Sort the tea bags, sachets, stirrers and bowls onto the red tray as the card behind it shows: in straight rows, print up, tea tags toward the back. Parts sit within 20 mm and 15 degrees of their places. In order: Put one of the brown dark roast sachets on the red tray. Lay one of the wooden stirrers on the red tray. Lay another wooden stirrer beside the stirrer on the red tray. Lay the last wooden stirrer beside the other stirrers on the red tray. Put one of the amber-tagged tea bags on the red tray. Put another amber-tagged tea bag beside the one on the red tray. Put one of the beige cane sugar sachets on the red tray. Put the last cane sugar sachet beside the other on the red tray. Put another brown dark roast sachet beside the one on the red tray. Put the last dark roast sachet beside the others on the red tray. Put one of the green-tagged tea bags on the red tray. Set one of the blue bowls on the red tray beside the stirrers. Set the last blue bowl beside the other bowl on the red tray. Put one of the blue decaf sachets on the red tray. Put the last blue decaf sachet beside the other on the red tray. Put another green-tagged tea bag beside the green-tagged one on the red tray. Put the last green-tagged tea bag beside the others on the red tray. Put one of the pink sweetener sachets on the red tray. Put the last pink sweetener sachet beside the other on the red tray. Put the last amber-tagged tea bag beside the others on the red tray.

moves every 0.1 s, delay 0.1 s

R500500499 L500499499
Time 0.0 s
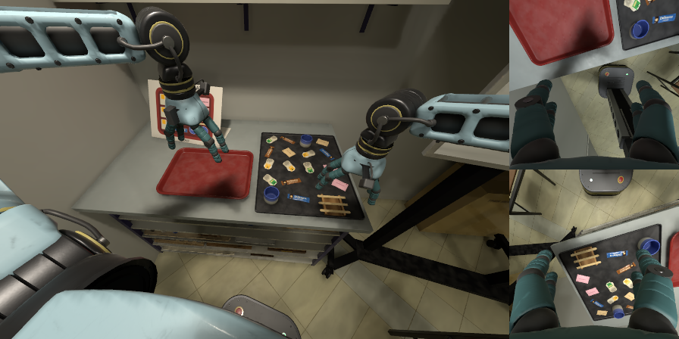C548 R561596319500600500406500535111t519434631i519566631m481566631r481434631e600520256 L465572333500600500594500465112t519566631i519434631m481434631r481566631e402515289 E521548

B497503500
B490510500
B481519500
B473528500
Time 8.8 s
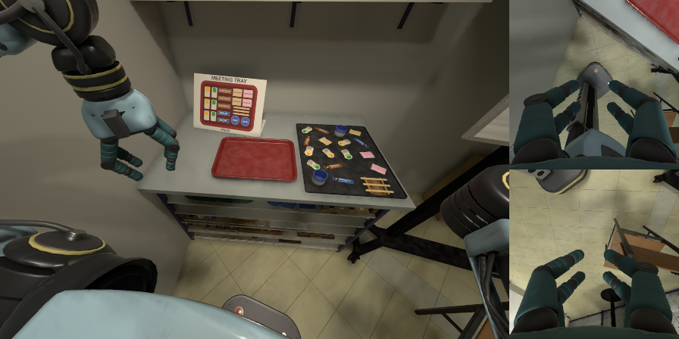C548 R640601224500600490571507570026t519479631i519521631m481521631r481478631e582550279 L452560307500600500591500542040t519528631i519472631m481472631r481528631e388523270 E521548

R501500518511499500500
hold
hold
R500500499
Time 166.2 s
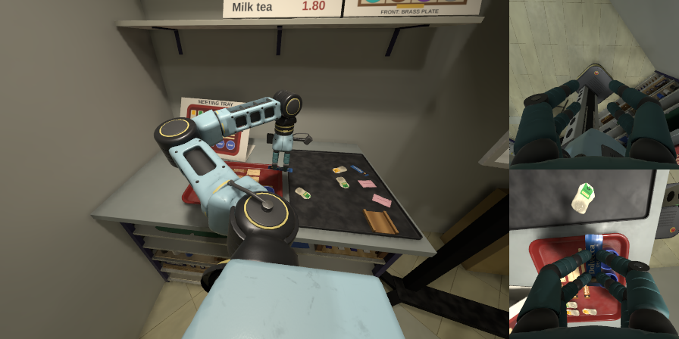C537 R513593379501600500483500401005t519489630i519510630m481510629r481488629e453549334 L440563164500600499437500578040t519528631i519472631m481472631r481528631e491527110 E417537

R423499496500497501500e465500452
R425501489500497501500e469494448
R429508481500497502500e472497445
R435518478500497502500
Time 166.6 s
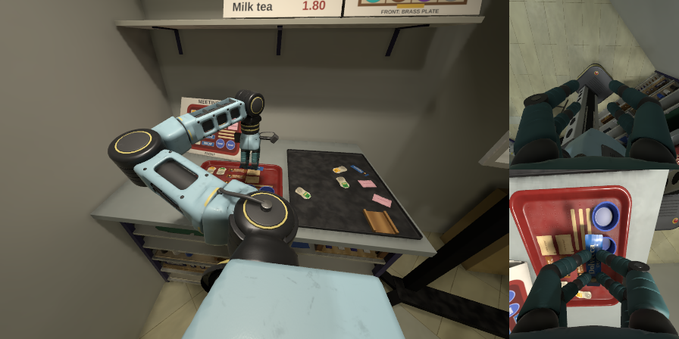C537 R488593377501600500487500401005t519489630i519510630m481510629r481488629e441549317 L440563164500600499437500578040t519528631i519472631m481472631r481528631e492527111 E417537

R450536480500497501500
R466551486500497501500
R482557492
R492554496499498501500
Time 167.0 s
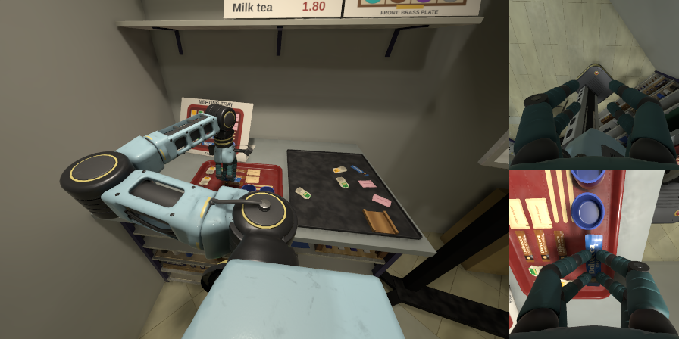C537 R474606372500600501490501401005t519489630i519510630m481510629r481488629e437556305 L440563164500600500437500578040t519528631i519472631m481472631r481528631e492527111 E417537

R498546498
R500538499
R501528500
R501519500
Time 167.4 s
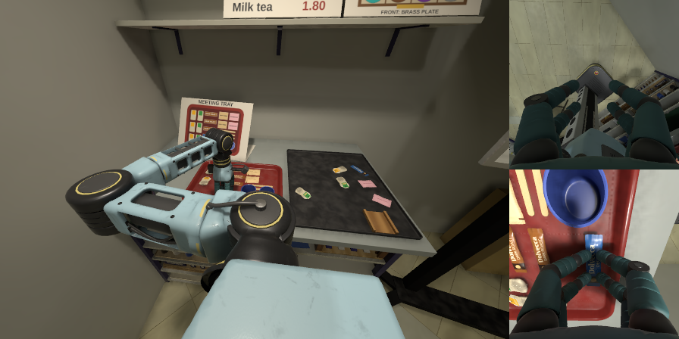C537 R472623371500600499491499400005t519489630i519510630m481510629r481488629e437561304 L440563164500600500437500578040t519528631i519472631m481472631r481528631e492527110 E417537

R501511500
R501506500
Rt500502499i500497498m500499499r500502499
Rt500496500i500504500m500504501r500497501
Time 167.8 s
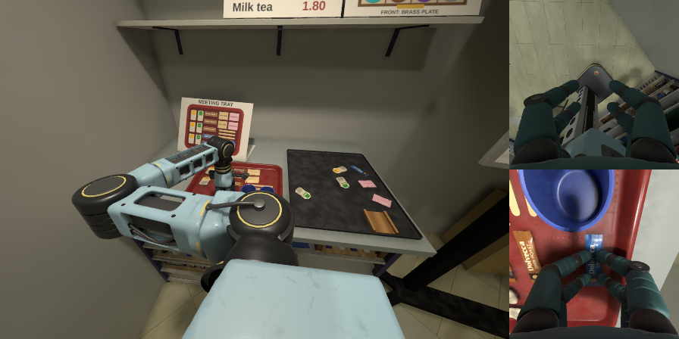C537 R473626371500600500491500400005t519489630i519510630m481510629r481488629e437563305 L440563164500600500437500578040t519528631i519472631m481472631r481528631e492527111 E417537

Rt500492501i500508501m500508502r500493502
Rt500492501i500509501m500509502r500493502
Ri500506501
Rm500503501
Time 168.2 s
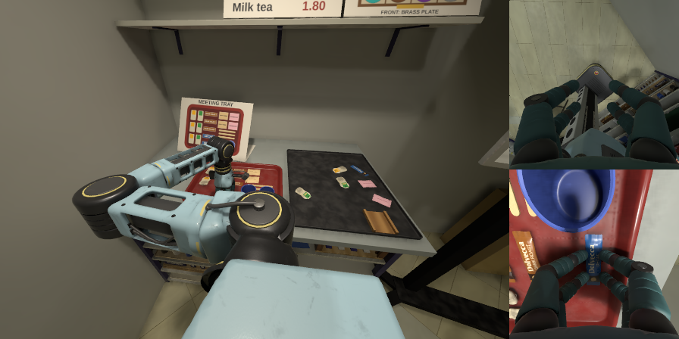C537 R473626371500600500491500400019t519482631i519517631m481517631r481482631e437563305 L440563164500600500437500578040t519528631i519472631m481472631r481528631e492527111 E417537

Rm500501500
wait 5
R502500500
hold
hold
hold
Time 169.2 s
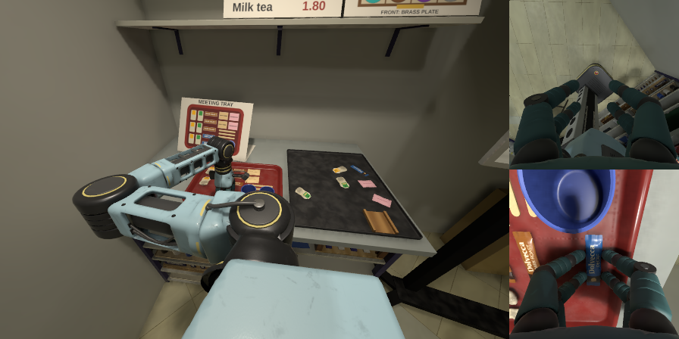C537 R473626371500600500491500400022t519481631i519519631m481519631r481481631e437563305 L440563164500600500437500578040t519528631i519472631m481472631r481528631e492527111 E417537

R501486500t500498500i500503500m500503500r500497500
R501473500
R501461500r500498500
R501458499m500501500
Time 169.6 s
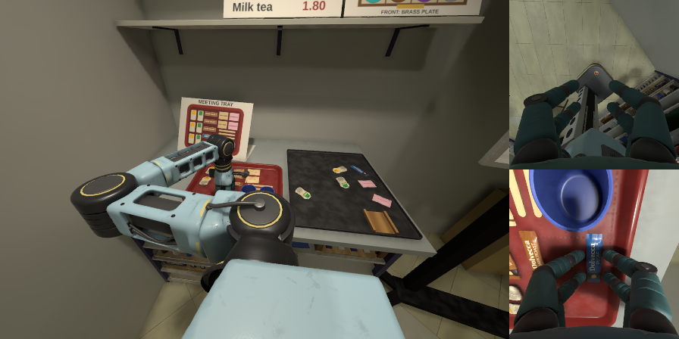C537 R473620371500600500491500400025t519479631i519521631m481521631r481479631e436560304 L440563164500600500437500578040t519528631i519472631m481472631r481528631e492527110 E417537

R501463499
R501472500
R501484500
hold
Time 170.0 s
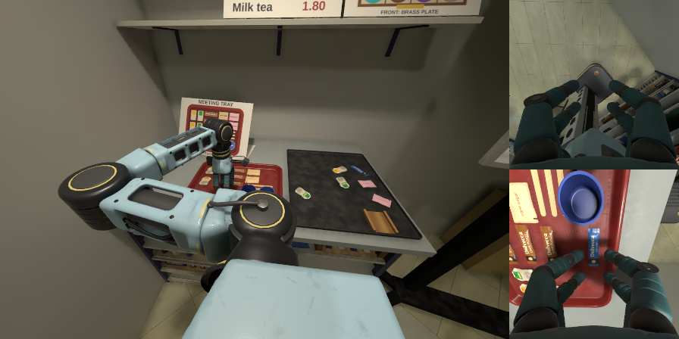C537 R473608371500600500491500400026t519479631i519522631m481522631r481479631e436555304 L440563164500600500437500578040t519528631i519472631m481472631r481528631e492527111 E417537

hold
hold
B499500500
B493497500
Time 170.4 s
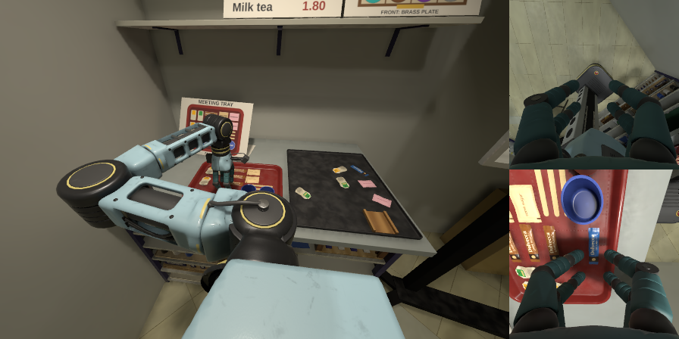C537 R473608371500600500491500400026t519479631i519522631m481522631r481479631e437555304 L440563164500600500437500578040t519528631i519472631m481472631r481528631e492527111 E417537

B482492500
B470486500
R505500502 B460482501
B452478501
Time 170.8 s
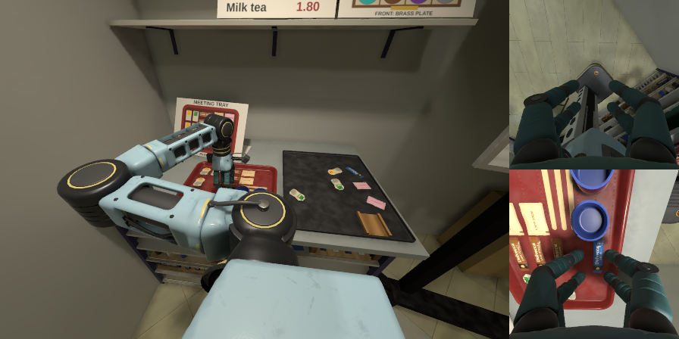C537 R474607371500600500491500400026t519479631i519522631m481522631r481479631e434555304 L441563164500600500437500578040t519528631i519472631m481472631r481528631e490527110 E417537

B447476500
B445476500
B447477501
B452478501
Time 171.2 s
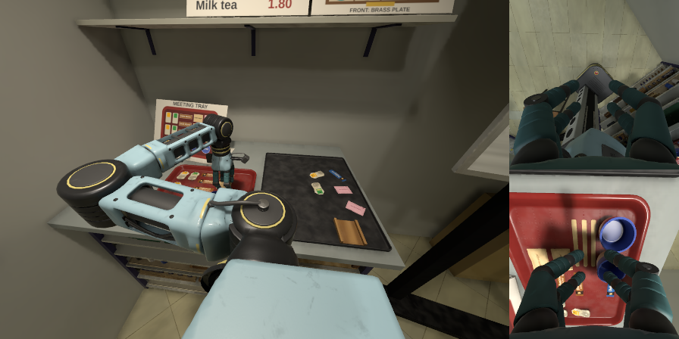C537 R473608371499600500491500400026t519479631i519522631m481522631r481479631e433555303 L440563164500600500437500578040t519528631i519472631m481472631r481528631e488527109 E417537

B460482500
B470487500
B482492500
hold
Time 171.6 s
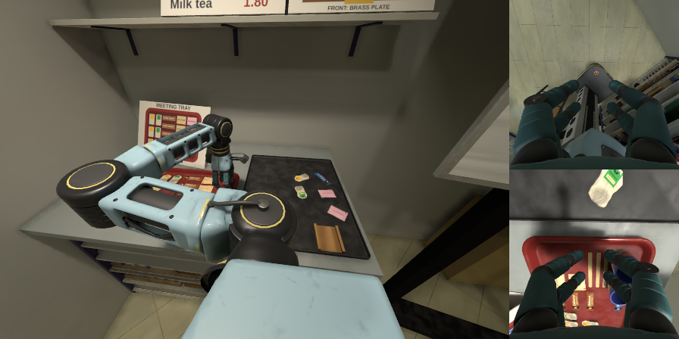C537 R472608371499600500491500400026t519479631i519522631m481522631r481479631e435555304 L440563164499600499437500577040t519528631i519472631m481472631r481528631e490527110 E417537

hold
R510500502 B500500500
R527501507500501499500
R549503514500507500500
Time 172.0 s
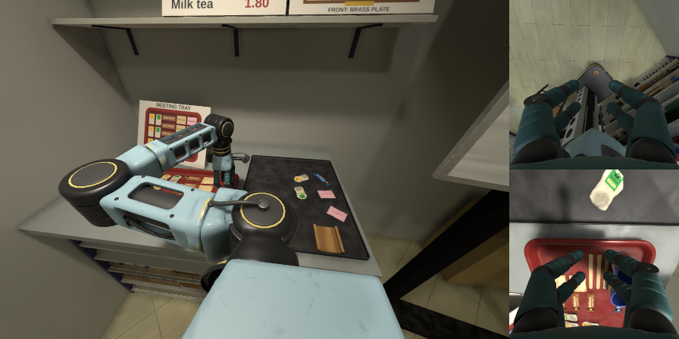C537 R477608372500600500491500400027t519479631i519522631m481522631r481479631e438555307 L440563164500600500437500578040t519528631i519472631m481472631r481528631e492527111 E417537

R563505519500513500500
R570506521500518500500
R574505522500521499500
R576505522501523499500
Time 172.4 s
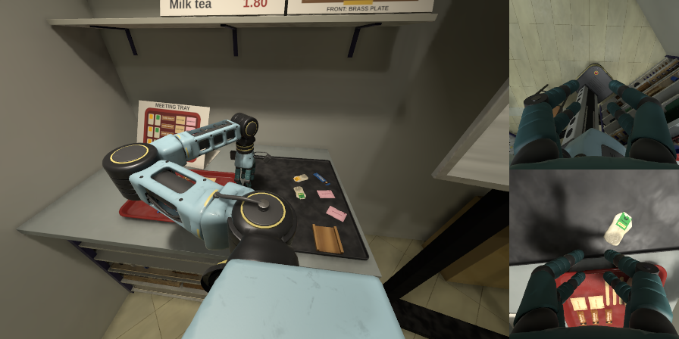C537 R498610379500600499473499404027t519479631i519522631m481522631r481479631e445555325 L440563164500600500437500578040t519528631i519472631m481472631r481528631e492527110 E417537

R577505522501525499500
R577505521501526499500
R577505521501527499500
R577505521501527499500
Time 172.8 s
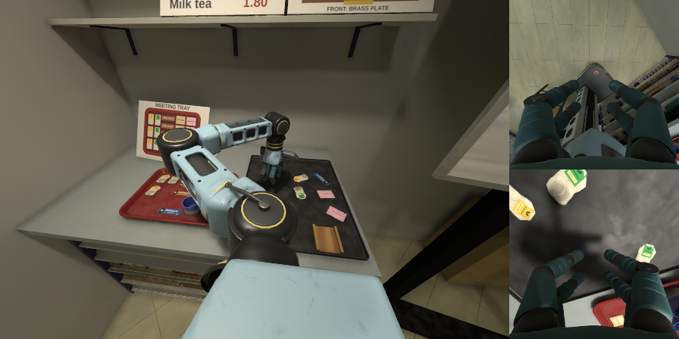C537 R524612387500600499445499416027t519479631i519522631m481522631r481479631e462555344 L440563164500600500437500578040t519528631i519472631m481472631r481528631e491527110 E417537

R577505522501527499500
R577505522501526499500
R577505522502525499500
R575506521502524499500
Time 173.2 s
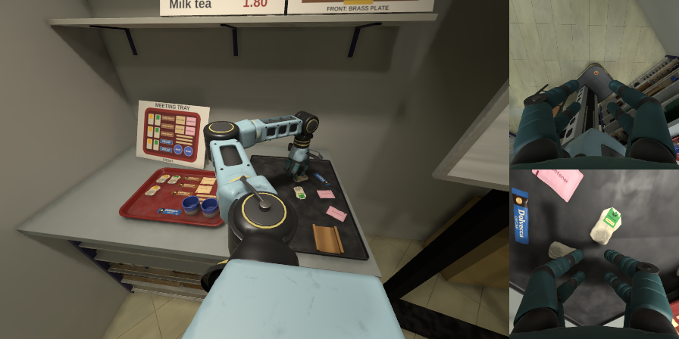C537 R553614396499600498420499440027t519479631i519522631m481522631r481479631e486556355 L440563164500600500437500578040t519528631i519472631m481472631r481528631e491527110 E417537

R571507519502521499500
R561511516502517499500
R549514513502512499500
R532516509502507499500
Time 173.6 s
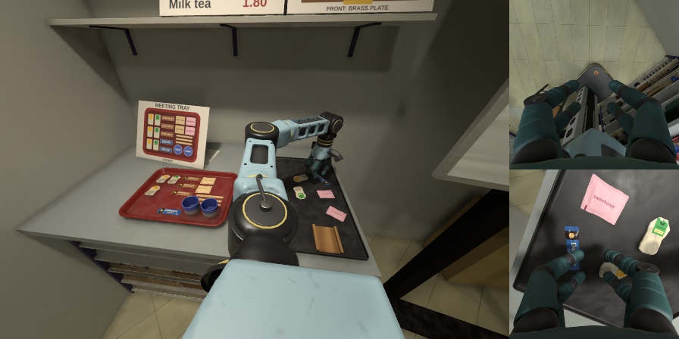C537 R571617401499600499411499455027t519479631i519522631m481522631r481479631e509558357 L440563164500600500437500578040t519528631i519472631m481472631r481528631e491527110 E417537

R516515505
R506510503
hold
hold
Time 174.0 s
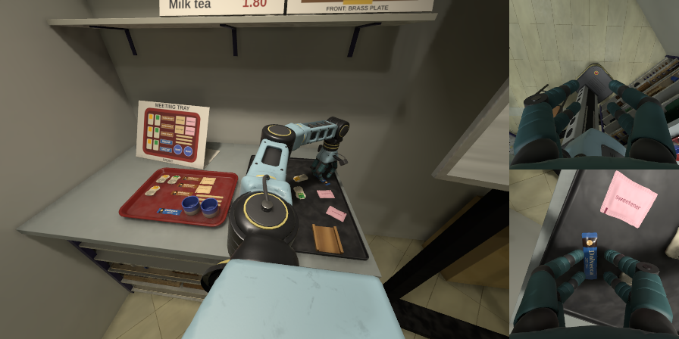C537 R576622402500600500409500457027t519479631i519522631m481522631r481479631e515559356 L440563164500600500437500578040t519528631i519472631m481472631r481528631e491527110 E417537

hold
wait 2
R499499498
hold
hold
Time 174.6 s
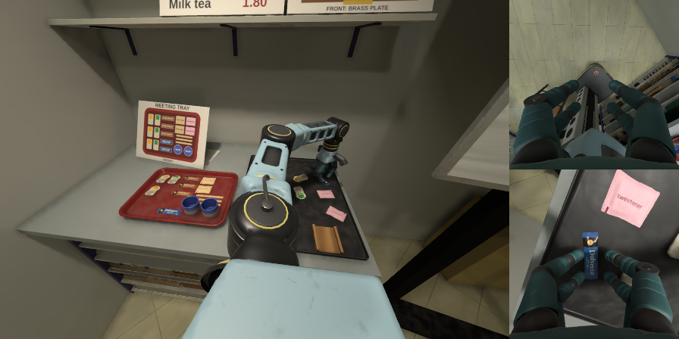C537 R575622402500600500409500457027t519479631i519522631m481522631r481479631e515559356 L440563164500600499437500578040t519528631i519472631m481472631r481528631e491527110 E417537

hold
R503500501
R506502502
R506507501
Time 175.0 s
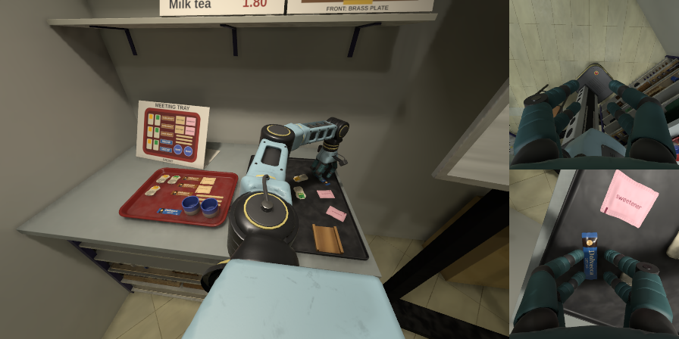C537 R576622403500600500409500457027t519479631i519522631m481522631r481479631e516559356 L440563164500600500437500578040t519528631i519472631m481472631r481528631e491527110 E417537

R504512501
R502512500
R500509500
hold
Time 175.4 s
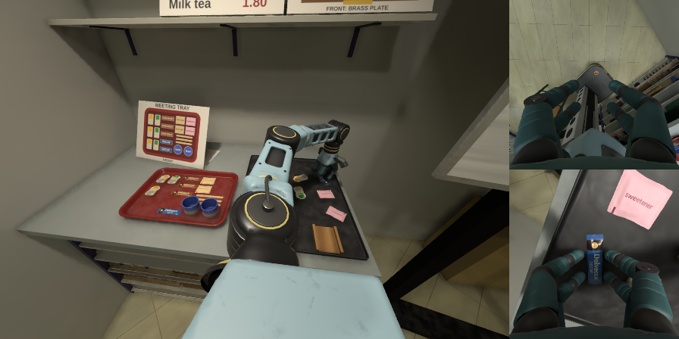C537 R577626403500600500410500457027t519479631i519522631m481522631r481479631e518560356 L440563164500600500437500578040t519528631i519472631m481472631r481528631e491527110 E417537

hold
hold
Rt500505500i500496500m500495500r500505500
hold
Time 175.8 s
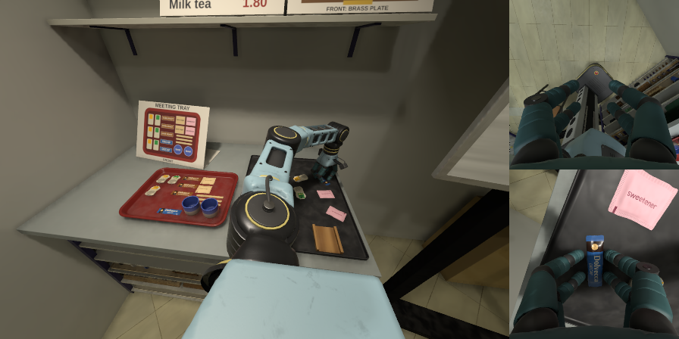C537 R577626403500600500410500457025t519479631i519521631m481521631r481479631e518560356 L440563164500600500437500578040t519528631i519472631m481472631r481528631e491527110 E417537

Ri500496500
R500501499t500505500i500496500m500495500r500506500
Rt500505500i500496500m500495500
Ri500496500m500495500r500506499
